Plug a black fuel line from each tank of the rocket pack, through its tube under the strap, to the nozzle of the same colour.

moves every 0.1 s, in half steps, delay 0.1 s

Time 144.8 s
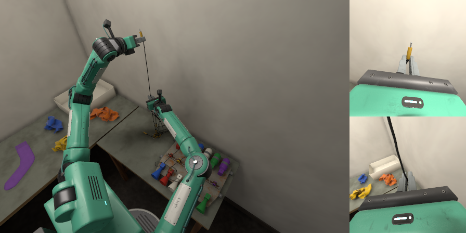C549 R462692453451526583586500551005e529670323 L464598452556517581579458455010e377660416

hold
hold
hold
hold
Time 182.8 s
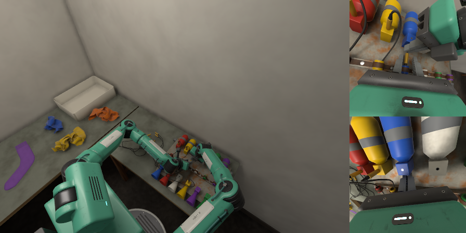C549 R536786390475595518579531447002e560685300 L531781383558567546578469446026e426727412

L505516504
L505514504498502501500
L501508502498502501500
hold
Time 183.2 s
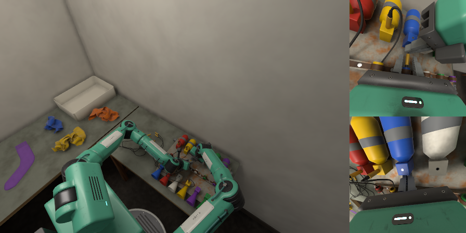C549 R536786390475595518579531447002e560685300 L532784385558568545578469446026e426728412

hold
L499498498500500500474
hold
hold
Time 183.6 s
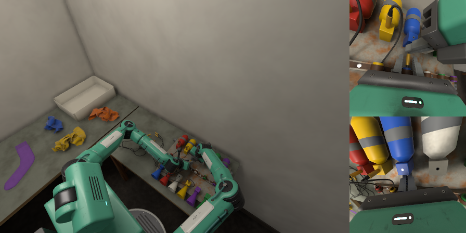C549 R536786390475595518579531447002e560685300 L532784385558569544578469446015e426728412

hold
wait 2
R499498498500500500520
hold
hold
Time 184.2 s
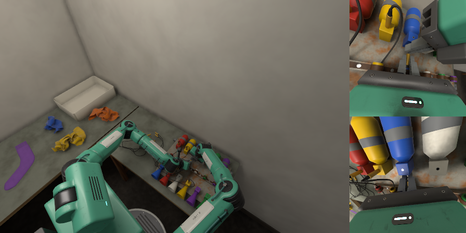C549 R536786390474595518579531447015e560685300 L532784385558569544578469446010e426728412

hold
R503480493498498501500
R512448486495498503500
R526420473490496506500 L501492502502500499500
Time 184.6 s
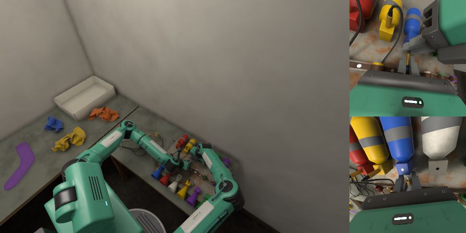C549 R537785390474595517579531447022e560685300 L532784385558569544578469446010e426728412

R533412459480492514500 L508484509507500496500
R543418448475490517500 L510476513513500490500
R550426439472488519500e509492483 L507470508520500486500
R554432435472488519500e507498489 L501466506505486478500
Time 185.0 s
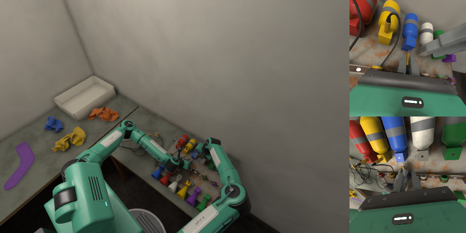C549 R544768382466594504579531447022e563679294 L534782386560565547577469444010e426727412

R556434431475488520500e506498491 L501466506473466467500
R556436431477490516500e507498489 L500472507445450459500
R558436434481492511500 L499474505434442453500
R552444443488496507500 L499478505432438453500
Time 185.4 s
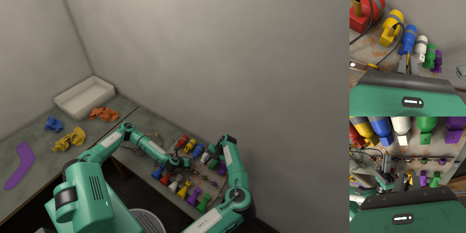C549 R556754369455588484579531447022e566677289 L534776388562559552578446468010e424733411

R543456455 L501478506432436453500e489560474
R526472470 L502480508434436453500e496556470
R511486487 L502480508433434451500
L504482507434432453500
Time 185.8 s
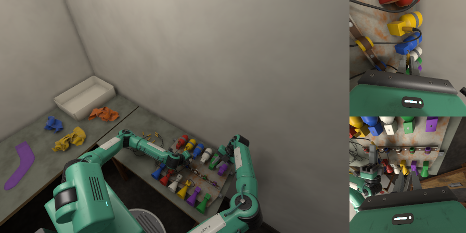C549 R566745359452585479578531446022e568674283 L535771390560563550553423535010e421746405

R497498499 L507482508435432455500
L508482509435430455500
L511486510435430455500
R497498499 L512490512438430456500e524548439
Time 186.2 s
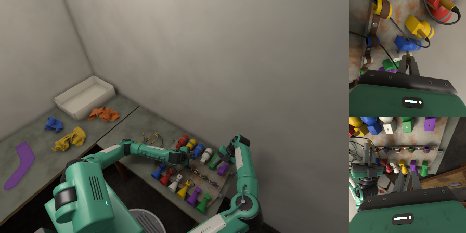C549 R566745359452585479579531446022e568674283 L537768392557567548497443582010e422759394

L513498513438426456500e528546434
L513506513449438463500
L513518513467458476500
L509516511483478487500
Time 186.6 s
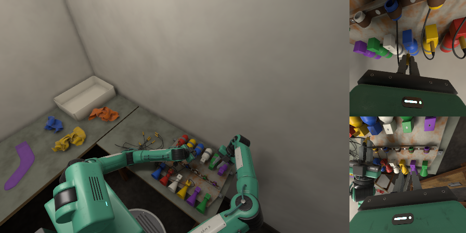C549 R566745359452585479579531447022e568674283 L540768394554571546444490582010e427769381

hold
hold
L497498499
L497498499500500500500
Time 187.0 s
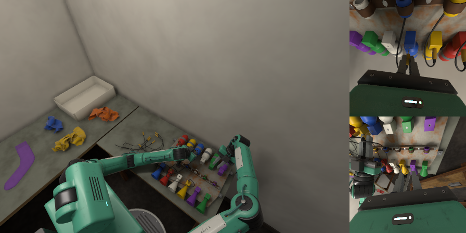C549 R566745359452585479579531447022e568674283 L541770396554571546436499576010e428771378

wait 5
R496498500
hold
hold
hold
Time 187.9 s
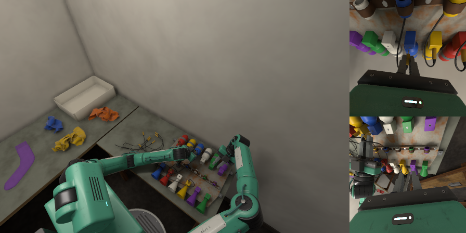C549 R566745359452585479579531447022e568674283 L541770396553571546435499576010e428771378

L497502499
L496504500501500497500
L496508500
L497508499
L499512498
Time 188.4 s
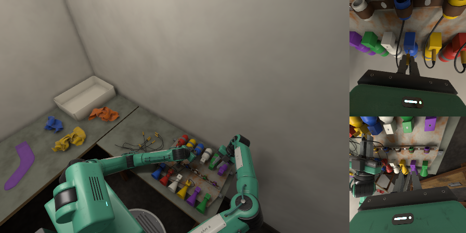C549 R566745359452585479579531447022e568674283 L541772396554570546435500576010e427772378

L497514499
L497514499
L497518499
L497524499
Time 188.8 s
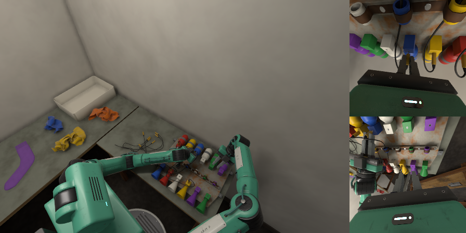C549 R566745359452585479579531447022e568674283 L541774396555570546436500576010e426773377

L497528499
hold
L497518499
hold
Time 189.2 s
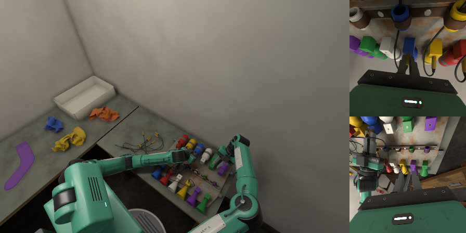C549 R566745359452585479579531447022e568674283 L541776396555569547435500576010e425774376

hold
L497514499
L497508499
L497502499
L497496499
hold
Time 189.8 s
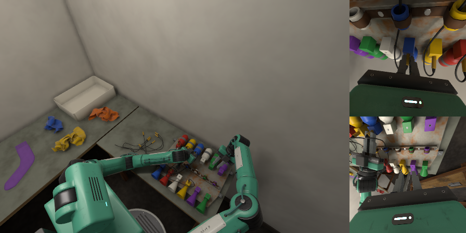C549 R566745359452585479579531446022e568674283 L541776396555570546436500576010e425774376

hold
hold
hold
L497496499500500500514
hold
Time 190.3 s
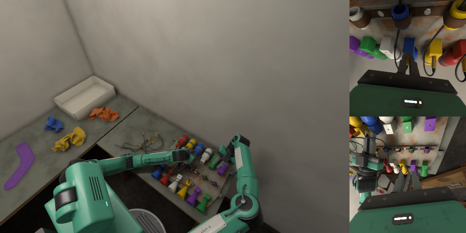C549 R566745359452585479579531447022e568674283 L541776396554570546436500576010e426774377

hold
hold
L490484495
L476462484
